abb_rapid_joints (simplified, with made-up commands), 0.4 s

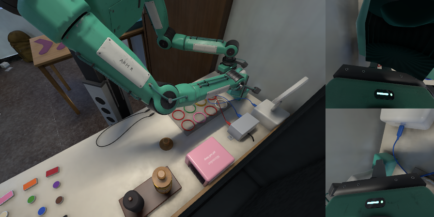R joints 36 -6 -61 54 32 -32 63, 643 200 887, 44 58 -68, -7 -74 -67, 0. L joints 9 12 -4 85 16 -87 -34, 541 301 838, 9 -7 -99, -61 -79 0, 11. Torso joints 873. Base. Camera 456 -504 1479, -25 58 -78, 94 34 -5
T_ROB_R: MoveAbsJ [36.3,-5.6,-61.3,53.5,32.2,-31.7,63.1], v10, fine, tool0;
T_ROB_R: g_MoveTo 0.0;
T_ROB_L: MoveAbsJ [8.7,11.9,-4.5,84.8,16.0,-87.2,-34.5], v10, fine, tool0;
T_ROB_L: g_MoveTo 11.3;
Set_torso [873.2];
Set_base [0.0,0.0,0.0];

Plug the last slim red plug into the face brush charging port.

T_ROB_R: MoveAbsJ [36.2,-5.6,-61.6,53.3,32.9,-32.1,62.8], v20, fine, tool0;
T_ROB_L: MoveAbsJ [8.7,12.0,-4.4,84.6,16.1,-87.0,-34.6], v10, fine, tool0;
T_ROB_L: g_MoveTo 22.3;
Set_base [-0.1,0.1,0.0];
